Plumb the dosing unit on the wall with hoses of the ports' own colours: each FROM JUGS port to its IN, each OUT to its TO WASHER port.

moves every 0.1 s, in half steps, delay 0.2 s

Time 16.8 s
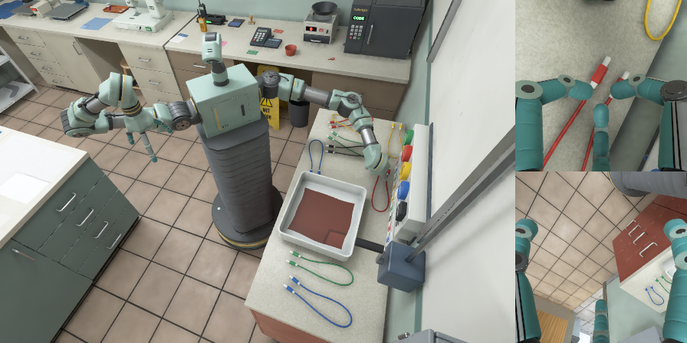C552 R389672422500600500598500481142t500418647i571541647m429541647e330649431 L628772454541582541558442557022t500520632i516491632m484491632e586702495

L503510503
L505510504
L505510506
L503510505
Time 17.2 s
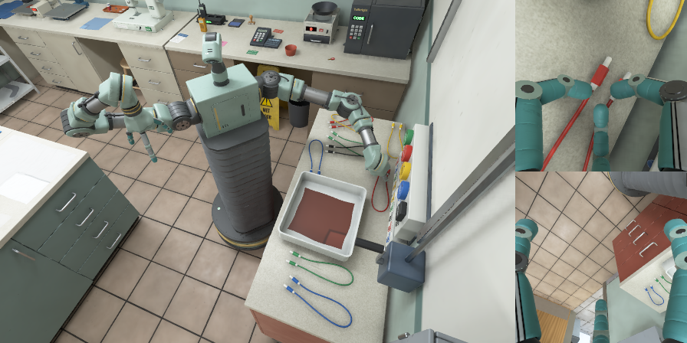C552 R389672422500600500598500481142t500418647i571541647m429541647e330649431 L629774455541582540559443557024t500520632i517490632m483490632e586703495

L501510504
L499510502
L499510502
L498510501
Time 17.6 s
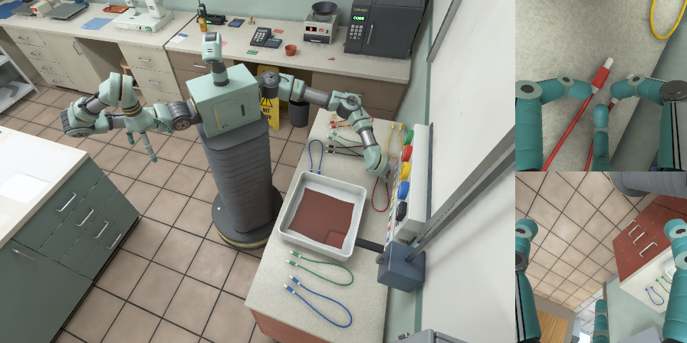C552 R389672422500600500598500481142t500418647i571541647m429541647e330649431 L630777455541582540559443557024t500520632i517490632m483490632e585704495

L498510501
L498512501
L499512502
L499512502
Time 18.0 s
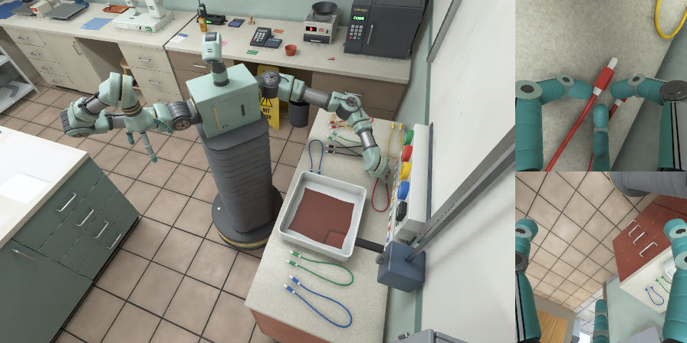C552 R389672422500600500598500481142t500418647i571541647m429541647e330649431 L630779455541582540559443557024t500520632i517490632m483490632e585705495

L499510502
L499496502
hold
hold
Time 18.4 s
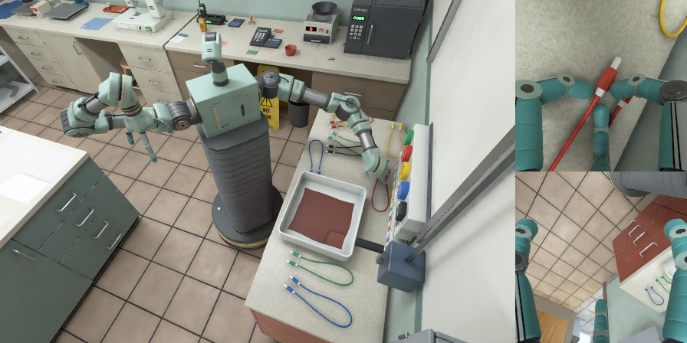C552 R389672422500600500598500481142t500418647i571541647m429541647e330649431 L630780455541582540559443557023t500520632i517491632m483491632e585706494

hold
hold
hold
L497500503500488500500t500496500i497502500m503502500
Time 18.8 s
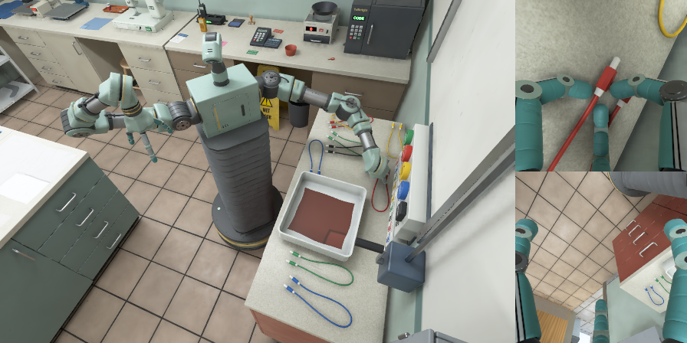C552 R390672422500600500598500481142t500418647i571541647m429541647e330649431 L630780455541582540559443557024t500520632i517490632m483490632e585706494

L497502503500476500500t500495500i496502500m504502500
L495504503500476500500t500495500i496503500m504503500
L497504503t500498500i496502500m504502500
Lt500501500i496502500m504502500
L497508503i496502500m504502500
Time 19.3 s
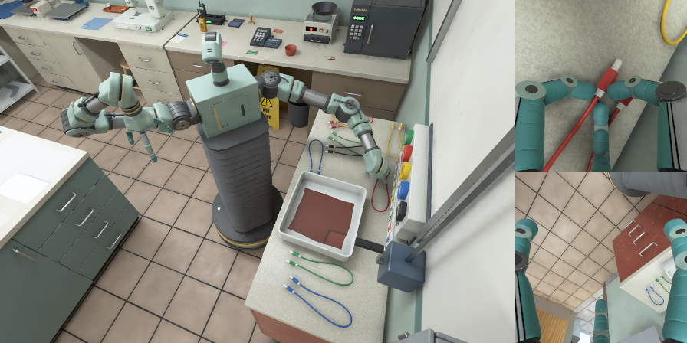C552 R389672423500600500598500481142t500418647i571541647m429541647e330649431 L630780455537582544553443562016t500516632i514492632m486492632e584707492

Li496502500m504502500
L499508504i496502500m504502500
Li500499500m505502500
Lt500499500
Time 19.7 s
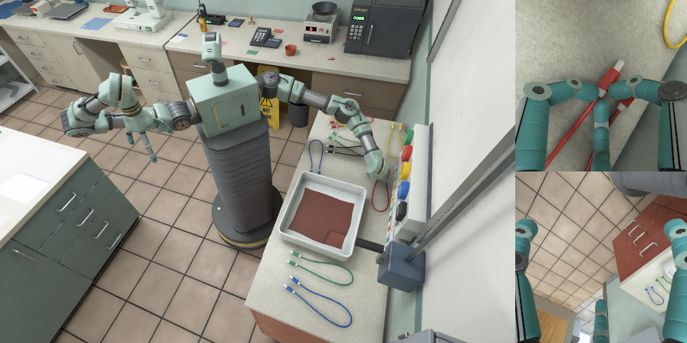C552 R389672422500600500598500481142t500418647i571541647m429541647e330649431 L630780455536582544552442564012t500518632i510495633m490495633e583707490

L498504506t500496499i495502497m505502497
L496500507t500495498i493502496m505502496
L491490510502500499500
L485480510505500497500i493502496
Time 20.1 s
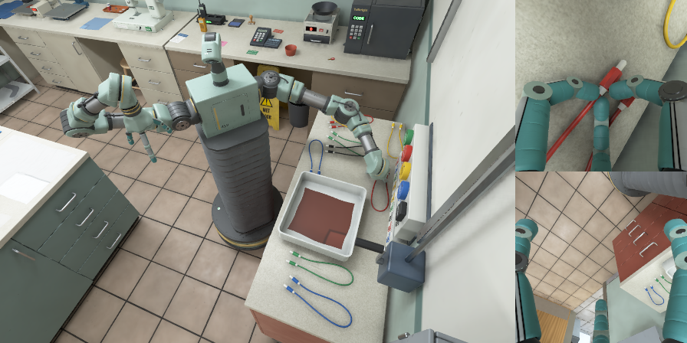C552 R389672422500600500598500481142t500418647i571541647m429541647e330649431 L629780455536582545551442564010t500518632i511496633m492496633e583707490

L476462512514500487500
L469448514525500480500t500498500i493502496m506502496
L463440514536500469500i492503496m507502496
L461436513544500463500t500498499i491503495m508503495
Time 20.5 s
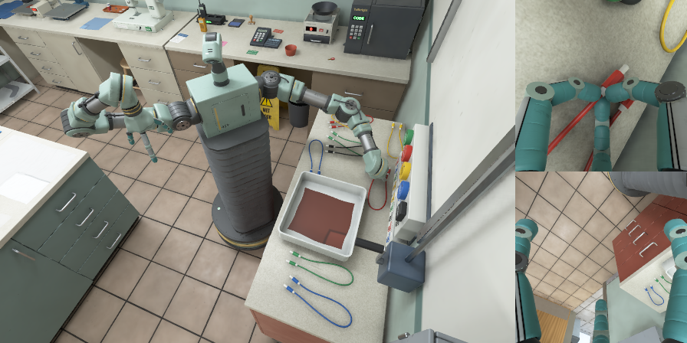C552 R390672422500600500598500481142t500418647i571541647m429541647e330649431 L628778456538580547550440562006t500514630i509496632m492497633e584706492

L468446511541500466500t500497499i490503494m509503494
L474458509533500472500i490504494m510503494
L488474507t500497499i489504493m511503493
L492486506t500500501i492502496m508502496
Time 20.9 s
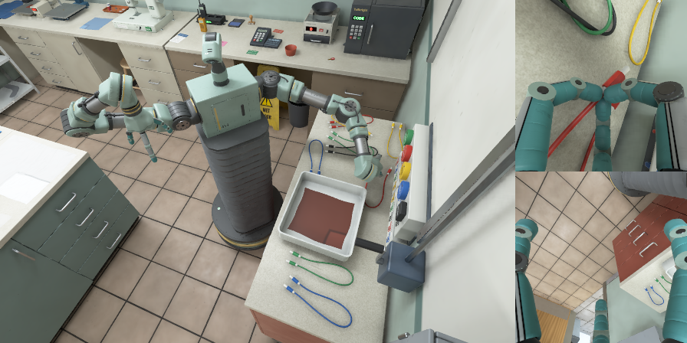C552 R389672422500600500598500481142t500418647i571541647m429541647e330649431 L622769459550561562538421547004t500512630i508498633m491498632e582703486

Li493501496m507501496
hold
Lm508501496
Li492502496
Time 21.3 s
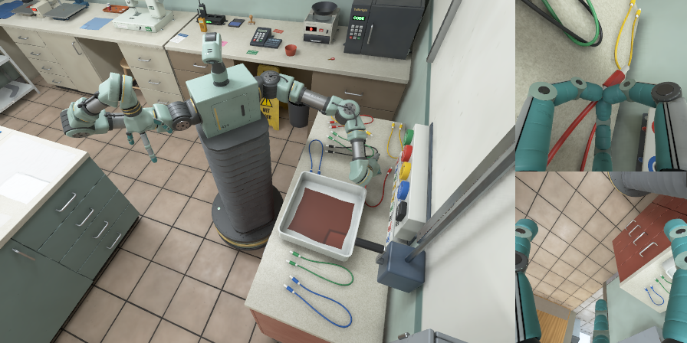C552 R389672422500600500598500481142t500418647i571541647m429541647e330649431 L621766460554552566532414540003t500511630i508498633m491498633e581702483

hold
Li492502495
L498498501t500499500
Lm509502495
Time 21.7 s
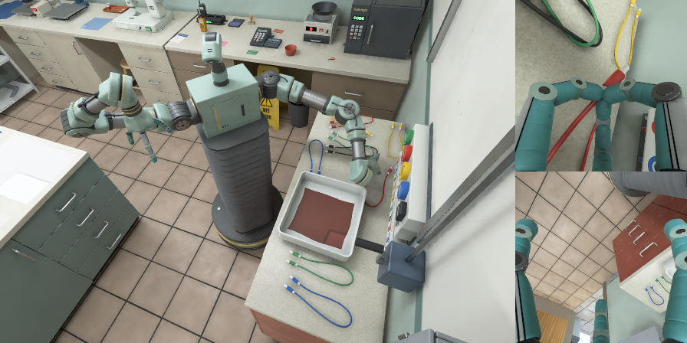C552 R389672422500600500598500481142t500418647i571541647m429541647e330649431 L621765460554552566532414540003t500511630i508498634m491498634e581702483

hold
Li492502495
hold
hold
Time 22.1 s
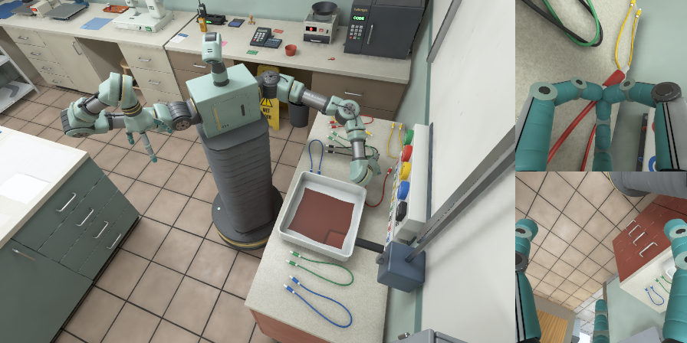C552 R389672422500600500598500481142t500418647i571541647m429541647e330649431 L620766459554552566532414540003t500511631i508498634m492498634e581702483

L493494496499504504500
L486488485496510507500
L474480469490520512500
L462472453482530518500
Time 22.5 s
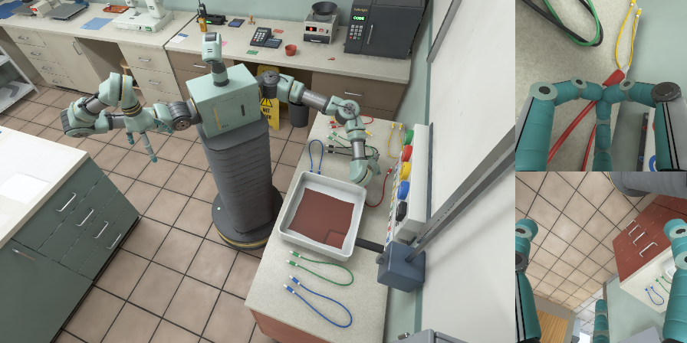C552 R389672422500600500598500481142t500418647i571541647m429541647e330649431 L620765459554552566533415540003t500510630i509498634m492498634e581702483

L446462434476542526500
L434452418471552533500
L423444400471562542500
L416438388471570548500
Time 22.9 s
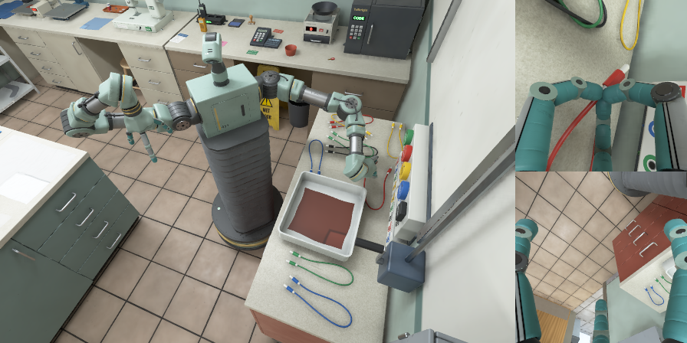C552 R389672422500600500598500481142t500418647i571541647m429541647e330649431 L614762450558564551549423541003t500510630i509498634m492498634e583699486

L413434379477576550500
L412434374483578545500i491502494
L413434370490580535500
L414434368495580524500t500499500i490502494m509502494
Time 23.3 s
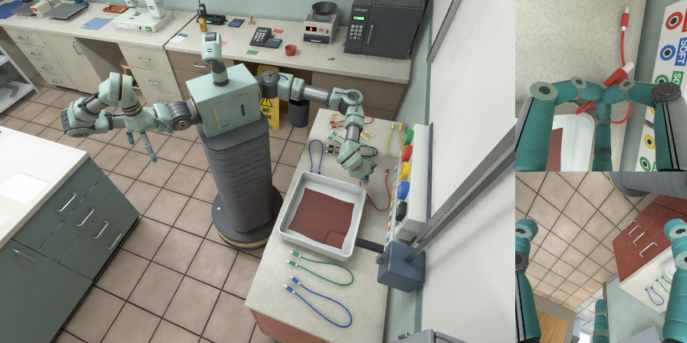C552 R389672423500600500598500481142t500418647i571541647m429541647e330649431 L601753431552583518579445526002t500510630i509498634m492498634e585695489

L416434367499582510500t500498500i489503493m510502493
L418434368499582496500t500498499i488504492m511503492
L420434366496582484500t500497499i487504491m513504491
L422432367492582479500t500496498i486505490m514504490
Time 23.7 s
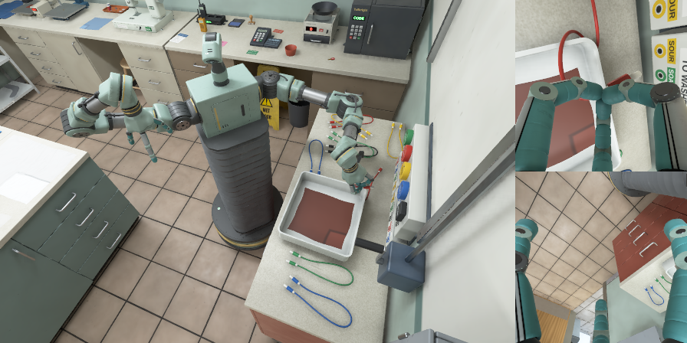C552 R389672422500600500598500481142t500418647i571541647m429541647e330649431 L587743409544590495589456489002t500509630i509498634m492499634e582694482

L424432367486582475500i485505489m514505489
L426432368484582477500t500495498m515505489
L426434368480582477500
L430434369479580479500t500495497
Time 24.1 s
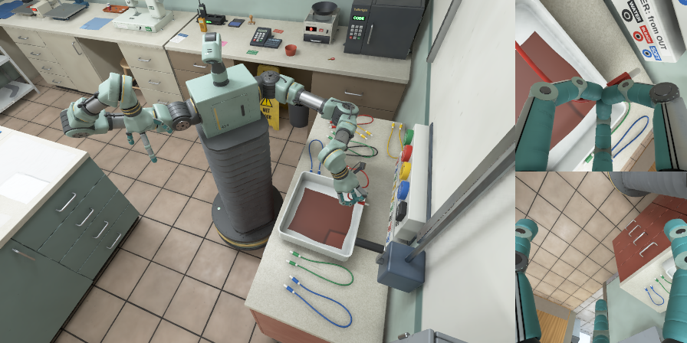C552 R389672422500600500598500481142t500418647i571541647m429541647e330649432 L575733386545584470570446454001t500509630i508499634m492499634e575694470

L437442381478574481500i485506489
L451454398479562486500
L469476428482544491500
L489498459487522494500
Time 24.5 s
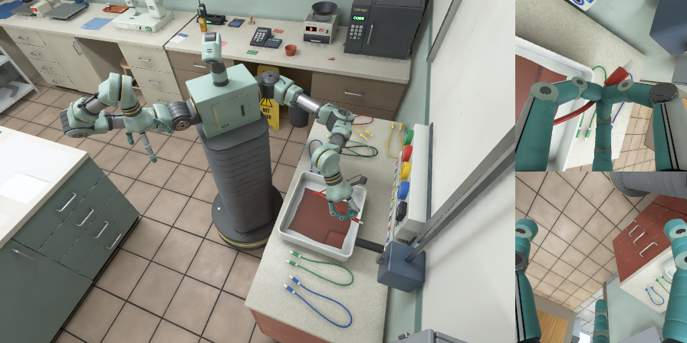C552 R389672422500600500598500481142t500418647i571541647m429541647e330649432 L564723364536575444539434436001t500509631i508499634m492499634e569695462

L513528498492498498500
L535550531500476500500
L555572562505456504500
L570588581508440507500
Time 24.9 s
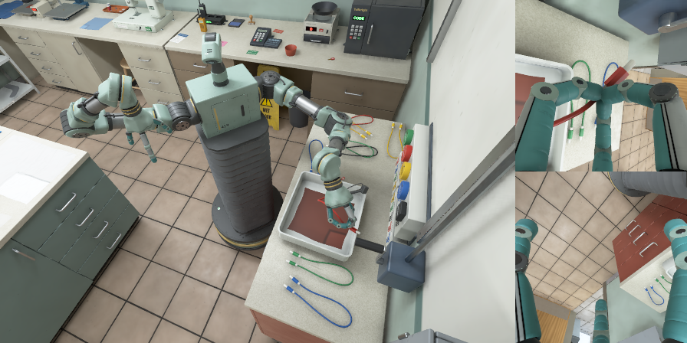C552 R389672422500600500598500481142t500418647i571541647m429541647e330649432 L562723357531570436530429436001t500509631i508499634m492499634e567698460

L580598582508432509500t500496498i486505490m514504490
L589600572508430509500t500495497i485505489m515505489
L591594554507436506500i484506489
L587584536507442506500t500497499i488504492m513504492
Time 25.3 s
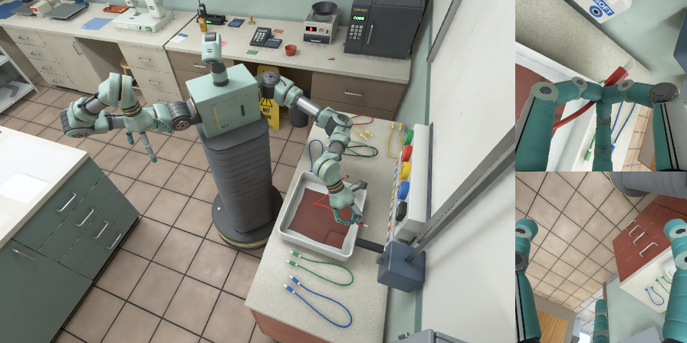C552 R389672422500600500598500481142t500418647i571541647m429541647e330649432 L573737369547574451551432446001t500509631i508499634m492499634e569704464

L578570519503452503500t500499500i490502494m510502494
L567554505501462502500
L553538497499474502500i490503494
L539522495500484500500
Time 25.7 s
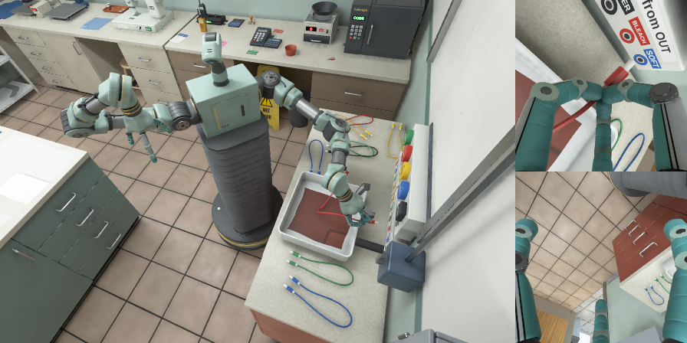C552 R389672422500600500598500481142t500418647i571541647m429541647e330649432 L587751375557577470567436463001t500509631i508499635m492499635e567709463

L522510496
L511502499
hold
hold
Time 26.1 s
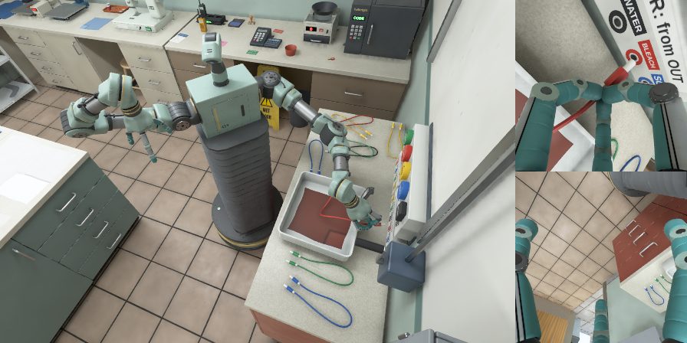C552 R389672422500600500598500481142t500418647i571541647m429541647e330649432 L593756374559577476571436469001t500509631i508499635m492499635e564710459

hold
hold
hold
hold
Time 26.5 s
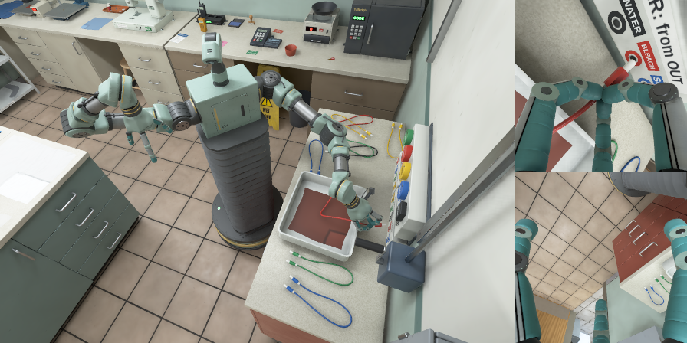C552 R389672422500600500598500481142t500418647i571541647m429541647e330649432 L594756374559577475570436470001t500509631i508499635m492499635e563710459

hold
L501496504
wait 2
L503498503501504504500
L505500504504510509500
L510504503506516516500
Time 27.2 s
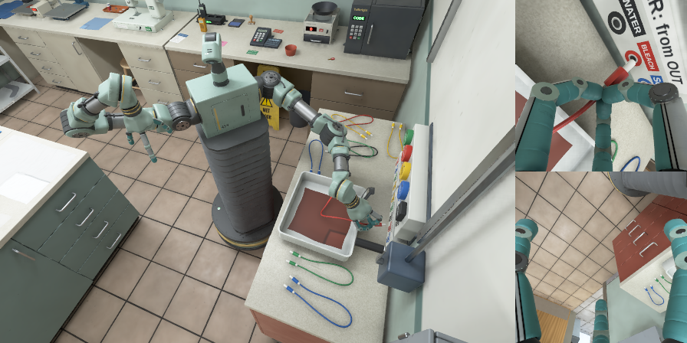C552 R389672422500600500598500481142t500418647i571541647m429541647e330649432 L594756374559577475570436469001t500509631i508499635m492499635e563710459

L512504503506522521500
L512504501506522521500t500498499
L510504503506518516500i489503493m511503493
L504500501503512511500
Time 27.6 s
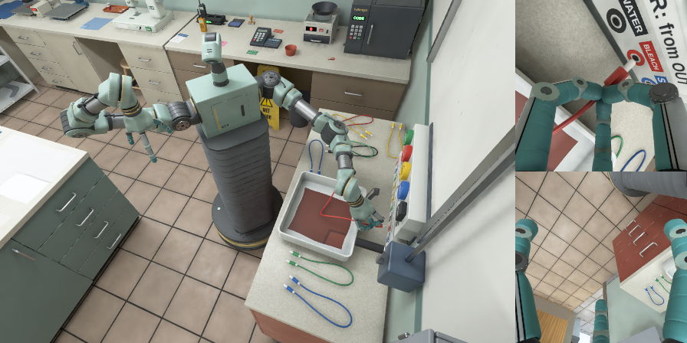C552 R389672422500600500598500481142t500418647i571541647m429541647e330649432 L595757374550582473573443461001t500509631i508499635m492499635e565709460

hold
hold
Lt500497498m512503492
L501498504i488504492
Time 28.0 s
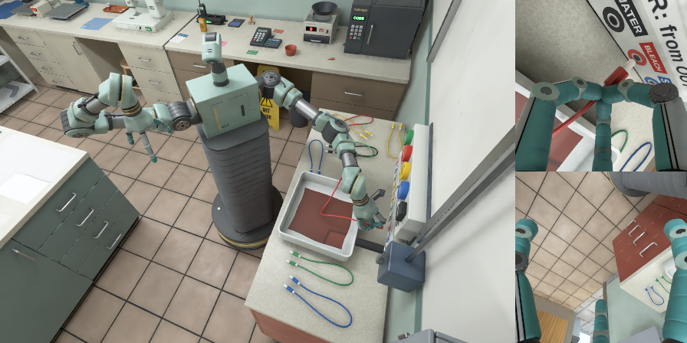C552 R389672422500600500598500481142t500418647i571541647m429541647e330649432 L595758373543586472573449455001t500509631i508499635m492499635e566708461

hold
hold
hold
L501498504
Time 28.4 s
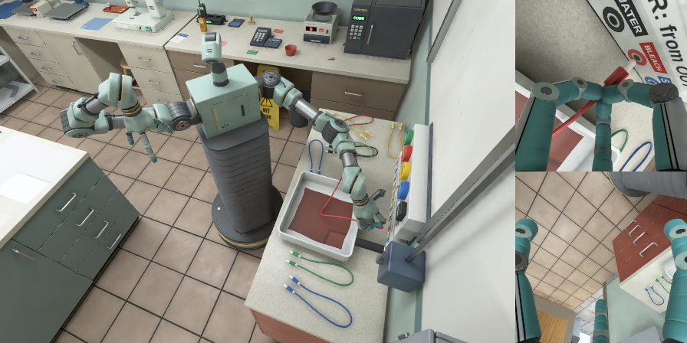C552 R389672422500600500598500481142t500418647i571541647m429541647e330649432 L595758373543586472573449455001t500509631i508499635m492499635e566708461

hold
L501498504
hold
hold
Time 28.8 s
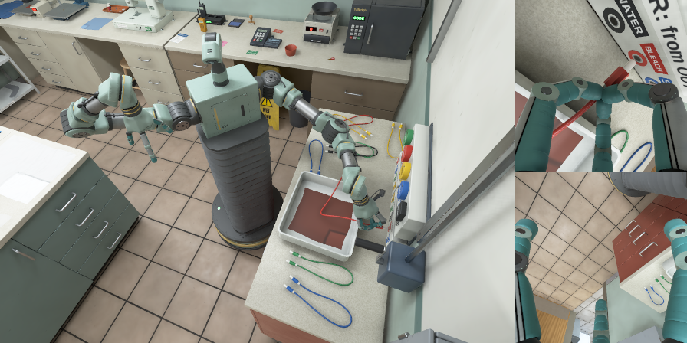C552 R389672422500600500598500481142t500418647i571541647m429541647e330649432 L595758374543586472573449455001t500509631i508499635m492499635e566708461

L501498502
L504498499
L507498498
L509496496
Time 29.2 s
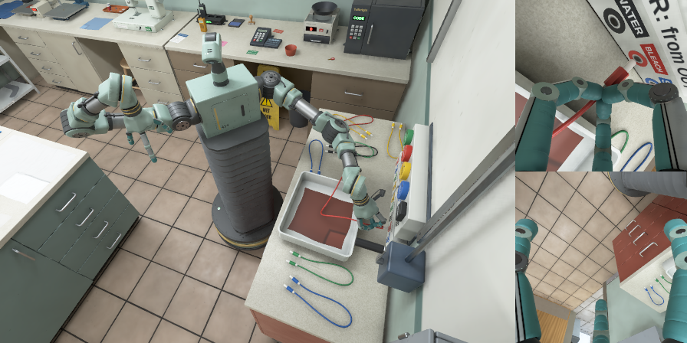C552 R389672422500600500598500481142t500418647i571541647m429541647e330649432 L596758374543586472573449455001t500509631i508499635m492499635e566708461

L511496497
L511494499t500498499i490503493m510502493
L508492500
L508488502i489503493m511503493
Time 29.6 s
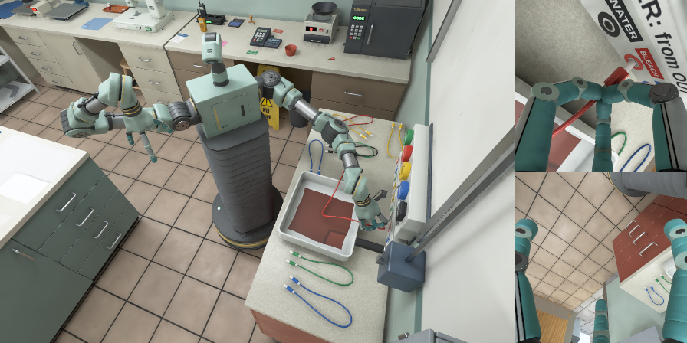C552 R389672422500600500598500481142t500418647i571541647m429541647e330649432 L597758373543586472573449455001t500509631i508499635m492499635e565708460

L509486505t500497499i488504492m512504492
L509484505t500496498i487505491m513505491
L511486505t500496497i486506490m515505490
L509486505t500495496i485507488m516506488
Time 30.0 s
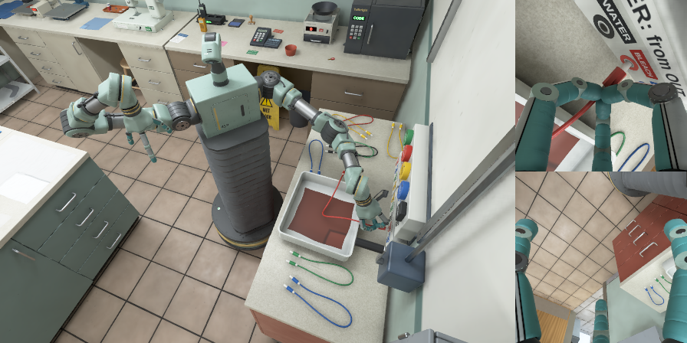C552 R389672422500600500598500481142t500418647i571541647m429541647e330649432 L598757372543586472573449455001t500509631i508498635m492498635e565707459

Lt500494496i484507487m517507487
hold
hold
L501498502500500500500
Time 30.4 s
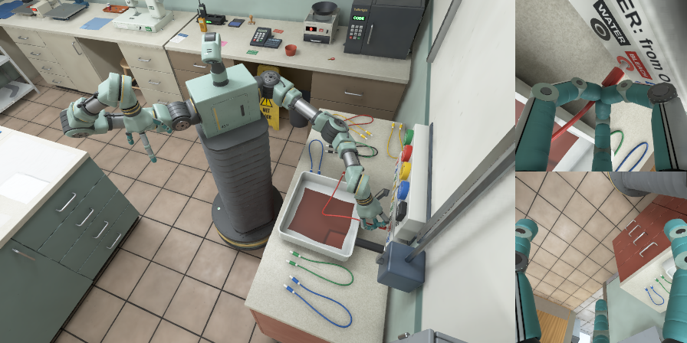C552 R389672422500600500598500481142t500418647i571541647m429541647e330649432 L598755372542586472573449455000t500508631i508497635m492498635e565706460

Li483508487
hold
hold
hold
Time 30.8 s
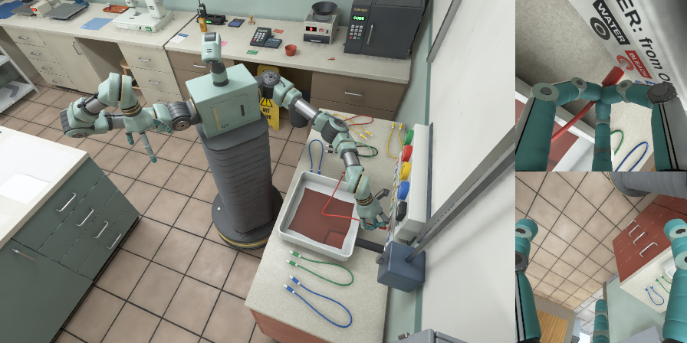C552 R389672422500600500598500481142t500418647i571541647m429541647e330649431 L598755372542586472573449455000t500508631i508498635m492498635e565706459

hold
hold
hold
hold
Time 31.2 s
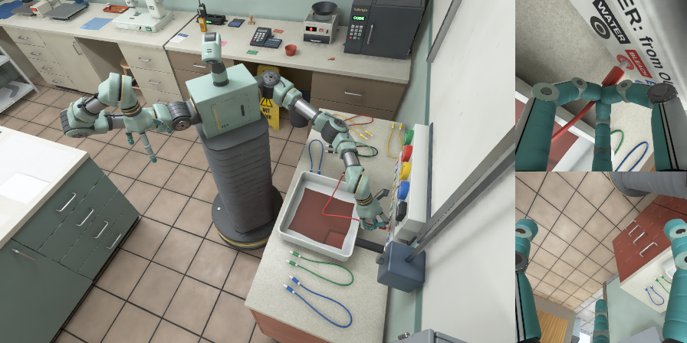C552 R389672422500600500598500481142t500418647i571541647m429541647e330649431 L598755372542586472573449455000t500508632i508498635m492498635e565706459

hold
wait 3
L505498506499500498500
L511498505494500486500
L517498505489500474500
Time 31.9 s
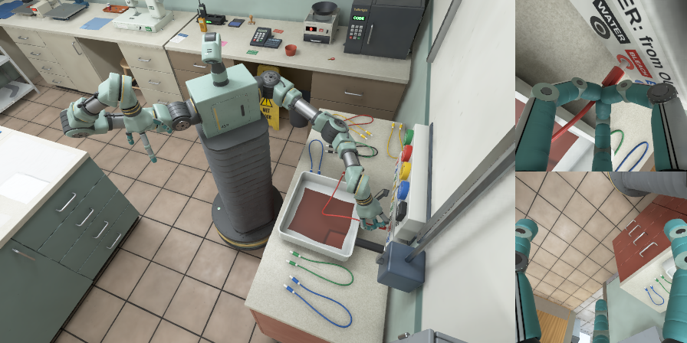C552 R389672422500600500598500481142t500418647i571541647m429541647e330649432 L597755372542586472573449455000t500508632i508498635m492498635e565706459

L523498507486498463500
L527498506483498459500
L534498506485498464500
L532498503489500474500
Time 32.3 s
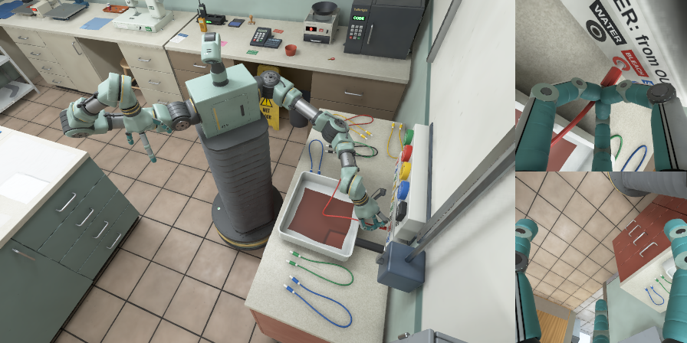C552 R389672422500600500598500481142t500418647i571541647m429541647e330649432 L598755372551580468567440457000t500507631i508497635m492498635e566708462

hold
L532496505496498491500t500496496i485508488m517508488
Lt500499499i488506492m513506492
Lt500500499i490506493m512505493
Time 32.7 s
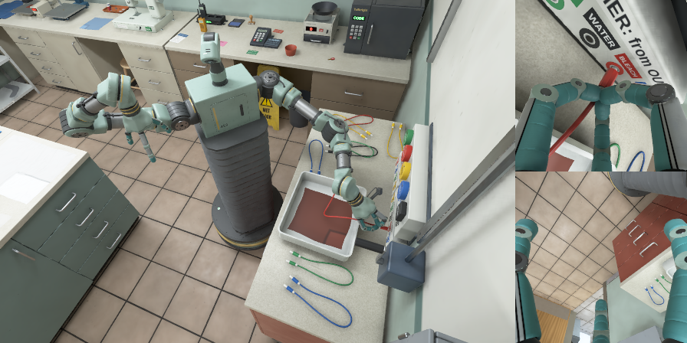C552 R388672423501600500598499481142t500418647i571541647m429541647e330649431 L600755372562569462557427461000t500507631i507496635m491496635e567711464

hold
hold
hold
L534498504
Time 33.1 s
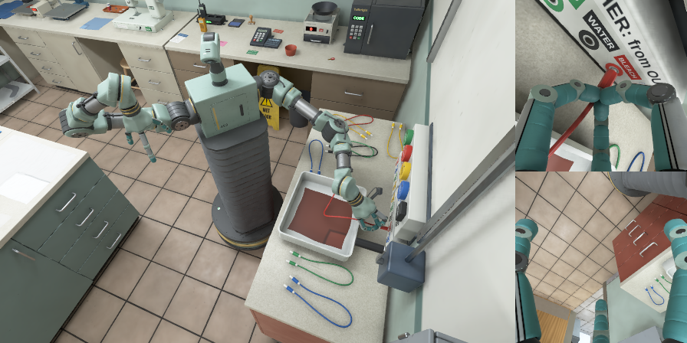C552 R388672422501600500598499481142t500418647i571541647m429541647e330649431 L600755372563568462556427461002t500507631i507494635m490495635e567711465

L539498503
hold
L539498503
hold
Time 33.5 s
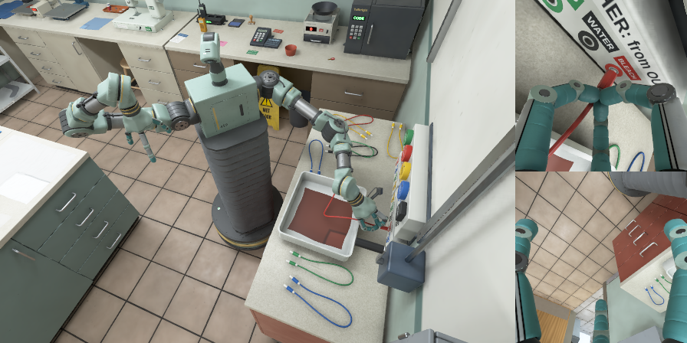C552 R388672423501600500598499481142t500418647i571541647m429541647e330649431 L600755372562568462556427461003t500507630i507493636m490494635e567711465

hold
hold
hold
hold
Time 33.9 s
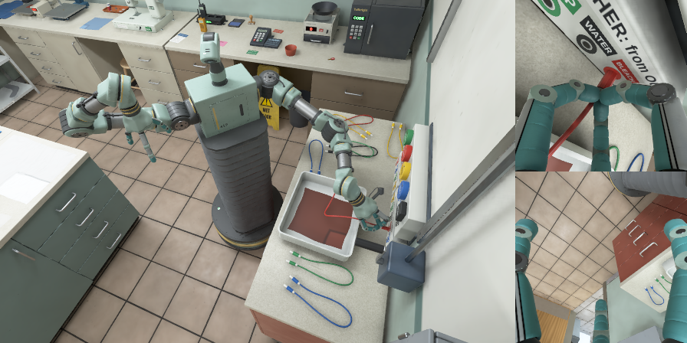C552 R388672423501600500598499481142t500418647i571541647m429541647e330649431 L601755372562568462556427461002t500507630i507494635m490494635e567711464

hold
hold
L522500504
L512500503
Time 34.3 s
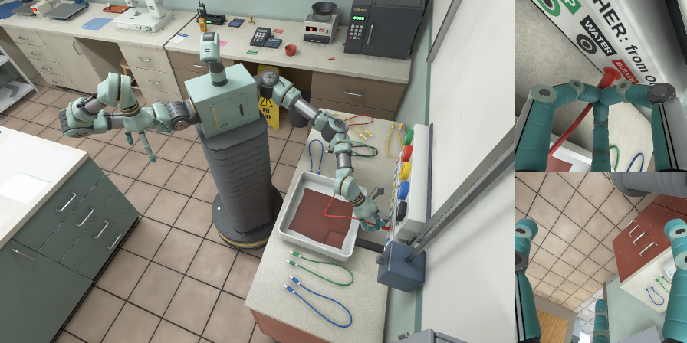C552 R388672422501600500598499481142t500418647i571541647m429541647e330649431 L601754372562568462556427461002t500507630i507494635m490494635e567711464

L503502503
L495502503
hold
L499498504t500498499i488506492m513506493
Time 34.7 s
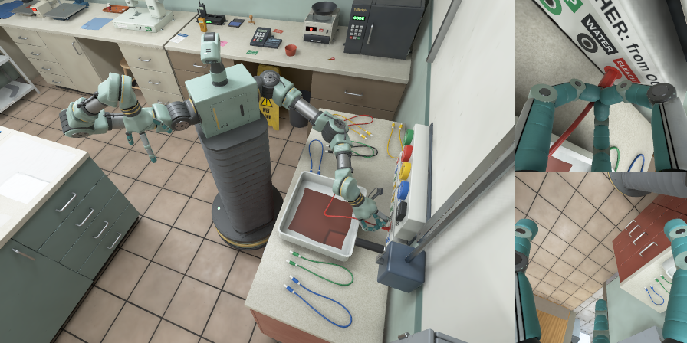C552 R389672422500600500598500481142t500418647i571541647m429541647e330649431 L601755372563568463556427462001t500507631i508496635m491496635e567711464

Li487506491m513506492
Lt500497498m513506491
Lt500496497i486506489m514506490
Li485507489m515506490
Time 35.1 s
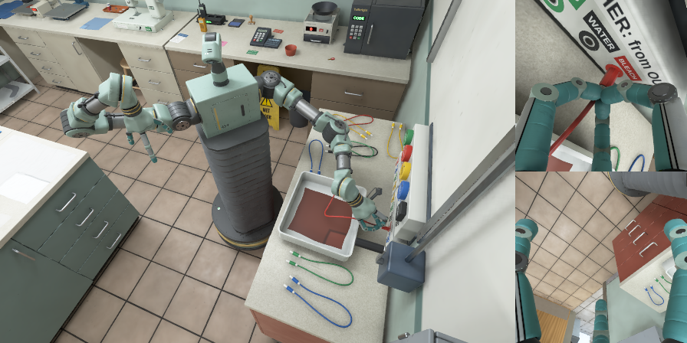C552 R389672422500600500598500482142t500418647i571541647m429541647e330649431 L600755372564568463556426462001t500508631i508497636m492497635e567712464

L499498504t500495497i484507488m515507489
L496498505i484507487m516507488
L494498507t500494496i483507487
Lt500497498i487505491m513505492
Lt500498499i489503493m510503494
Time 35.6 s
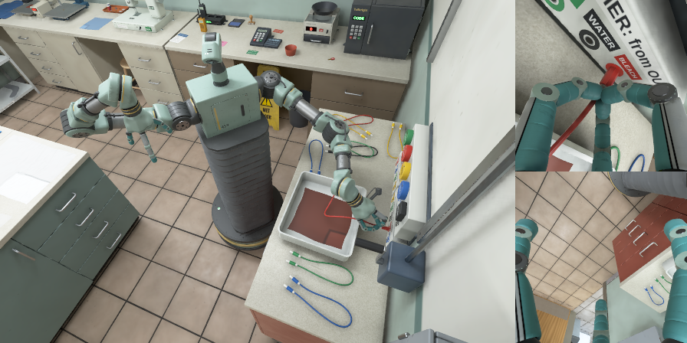C552 R389672422500600500598500481142t500418647i571541647m429541647e330649431 L600755372564567463556426462000t500508631i508498636m492498635e567712464

hold
Li489503492m511503493
Lt500497498i488504491m512504492
hold
